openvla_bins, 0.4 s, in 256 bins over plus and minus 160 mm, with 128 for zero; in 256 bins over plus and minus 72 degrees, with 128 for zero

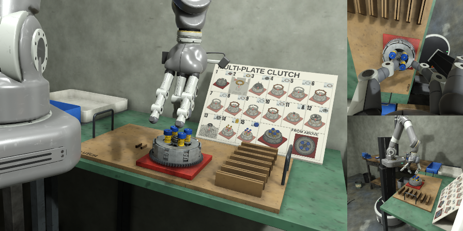R 25 -6 802, -6 96 26, -33 22 -92, 32, tips 0 -29 176, 30 123 158, 0 27 178, -30 125 157. Camera 360, 7 -96 -25

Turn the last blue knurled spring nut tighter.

132 77 115 128 128 128 51 128 129 128 128 128 128 128 128 128 128 128 128
